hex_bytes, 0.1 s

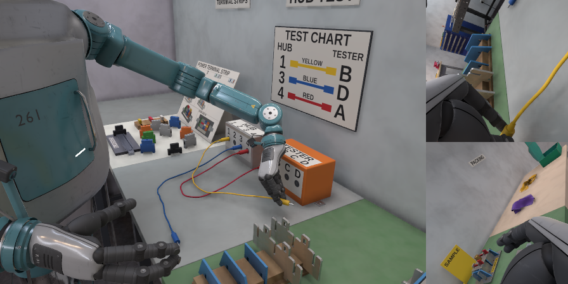R -93 270 353, 77 10 62, 62 10 -78, 96, tips 15 -12 123, 21 106 124, 4 106 125. L 171 461 716, 39 89 -22, 48 1 87, 3, tips 15 -33 125, 16 -56 127, 7 -45 64. Base. Camera 512, -1 38 92, 100 2 0

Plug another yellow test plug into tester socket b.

8008008008008008000008008008008008008008008008007FA83B77F7AB80275BFFF800800800800800800800800800800800800
